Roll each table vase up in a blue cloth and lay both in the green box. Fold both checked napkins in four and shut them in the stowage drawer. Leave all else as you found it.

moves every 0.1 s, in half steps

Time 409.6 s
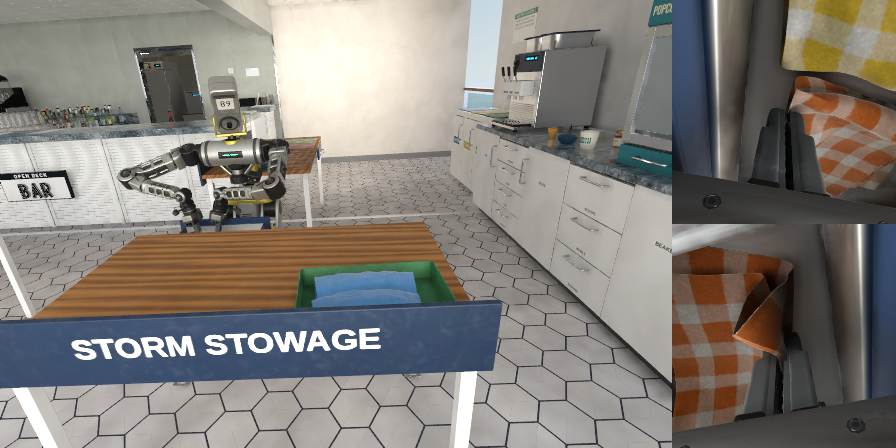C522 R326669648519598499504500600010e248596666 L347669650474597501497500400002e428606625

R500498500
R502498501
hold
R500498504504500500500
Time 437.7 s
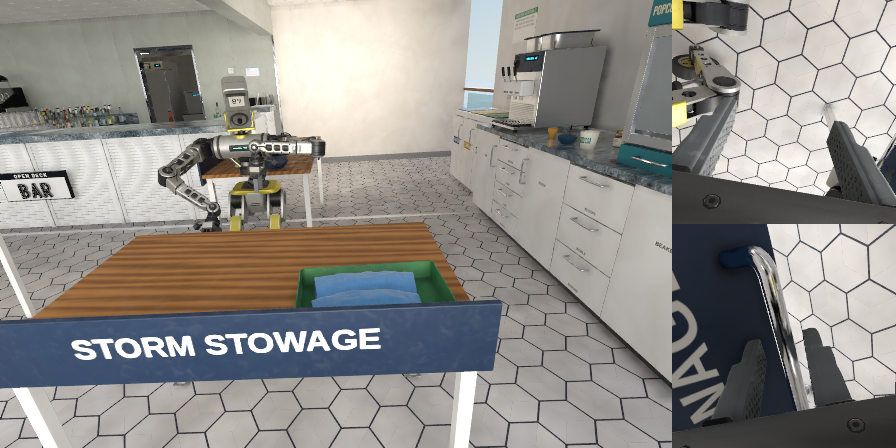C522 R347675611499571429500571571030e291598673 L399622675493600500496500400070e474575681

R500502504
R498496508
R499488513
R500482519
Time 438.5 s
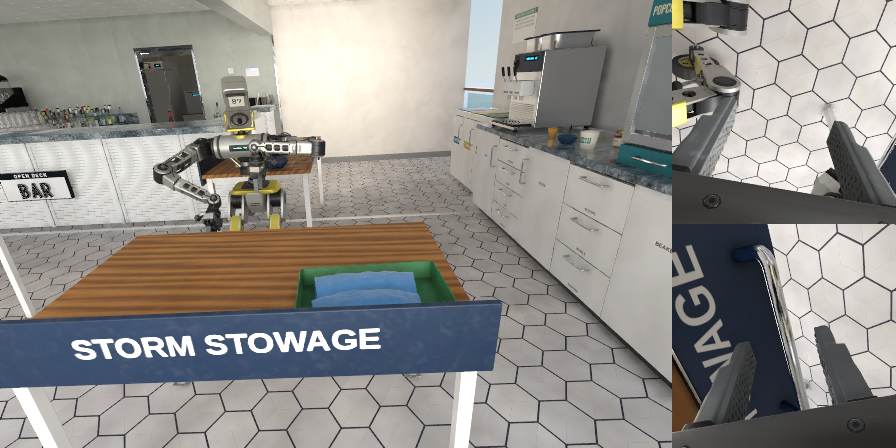C522 R347667620500571429500571571046e285594674 L398622675493600500496500400070e474575681

R486450550516500500512
R483448555519500500500
R483448555519500500512
R482448554518500501500
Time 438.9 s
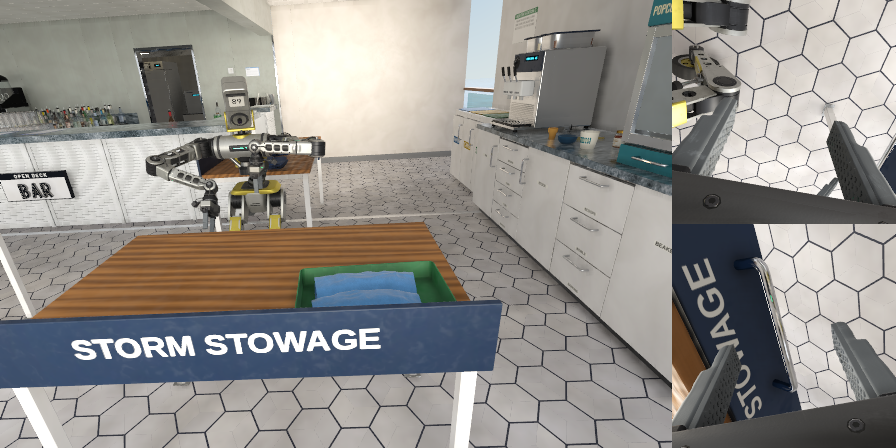C522 R343654633500580440500560580070e278585676 L398622675493600500496500400070e474575681

R483446552520500502507
R482444550521500501500
R481442547523500500506
R482442545523500500500
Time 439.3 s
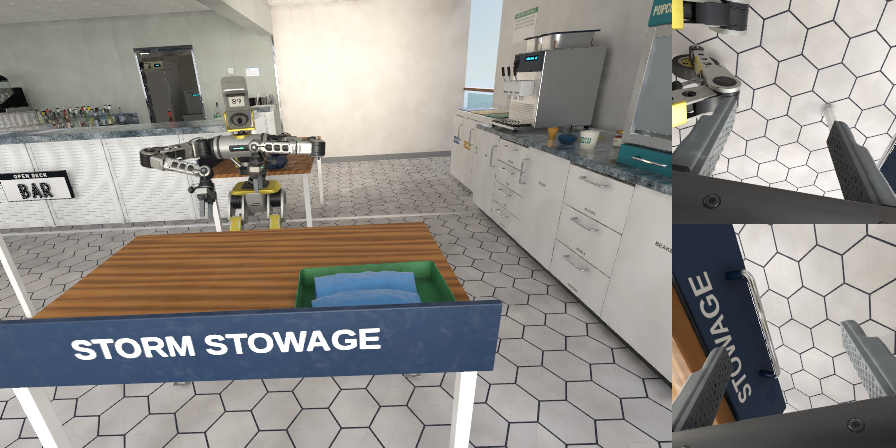C522 R339641644500588453500547588083e271576680 L398622675493600500496500400070e474575681

R483440544523500500507e479454520
R482440545523502500500
R484444542523500500500
R491466527
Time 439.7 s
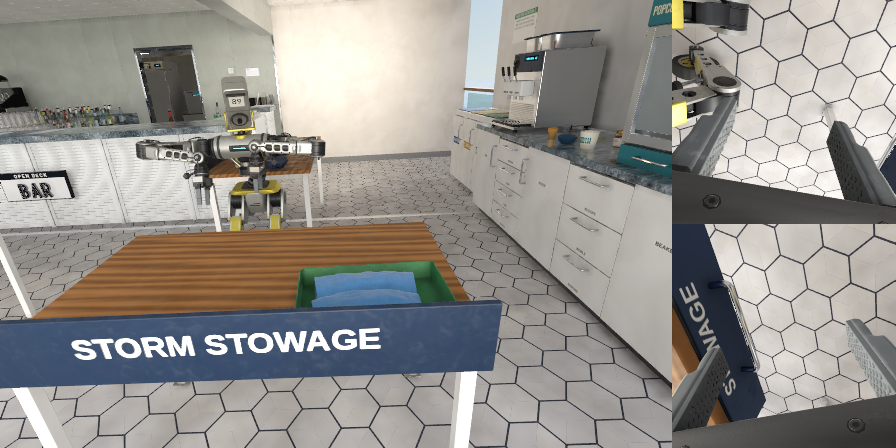C522 R336629653500595468500532595090e266567685 L398622675493600500496500400070e474575681

R498490508504500500500
R500500500
hold
hold
hold
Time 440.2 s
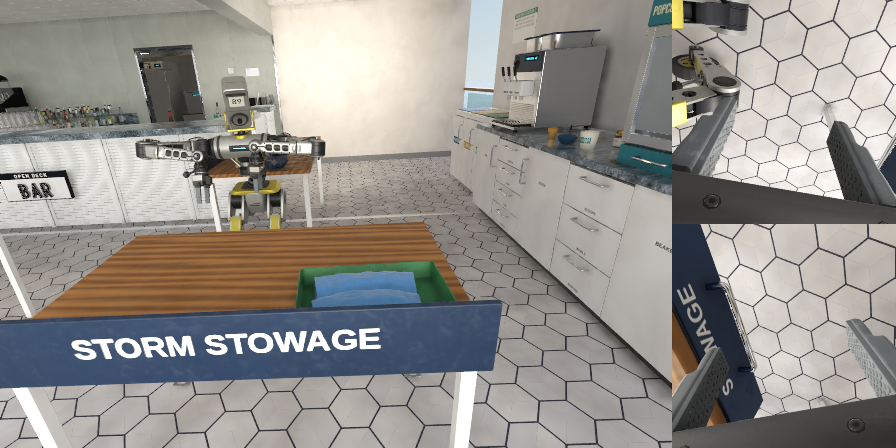C522 R336628654500595469500531595090e266566686 L398622675493600500496500400070e474575681

R499500497
R500500496
hold
hold
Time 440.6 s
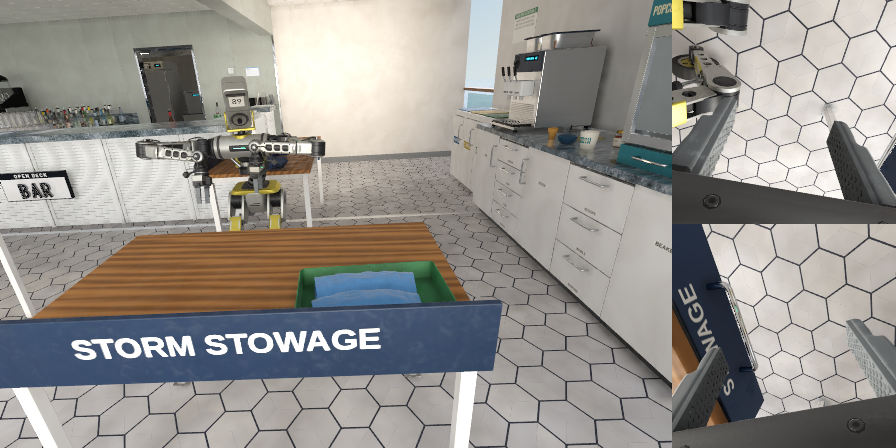C522 R336628653500595469500531595090e266566685 L398622675493600500496500400070e474575681

hold
hold
hold
hold
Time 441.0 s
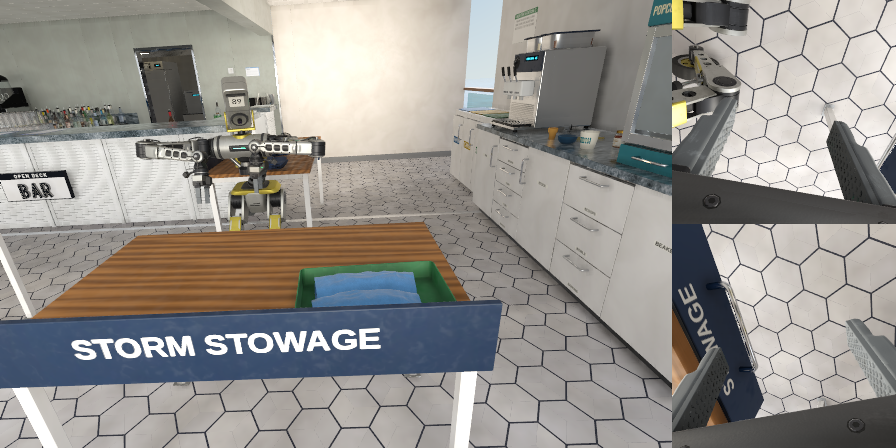C522 R336628653500595469500531595090e266566685 L398622675493600500496500400070e474575681

hold
hold
hold
hold
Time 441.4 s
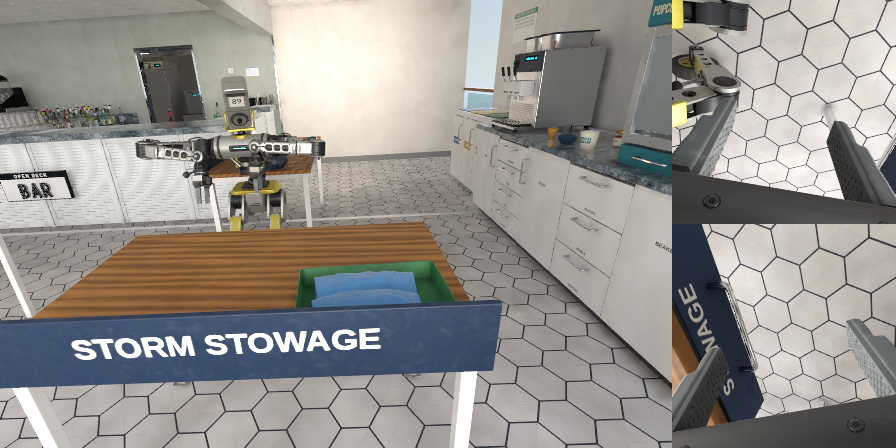C522 R336628653500595469500531595090e266566685 L398622675493600500496500400070e474575681

done
